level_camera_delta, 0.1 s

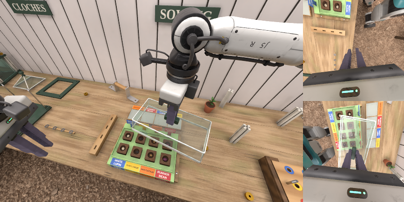R 67 324 233, 0 100 0, 47 0 88, 15. L -330 364 149, 0 100 0, 3 0 -100, 18. Base. Head 0 46. Camera 559, 0 72 69, 100 0 0

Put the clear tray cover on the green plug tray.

R443507486500482500494 L500500500 B500500500
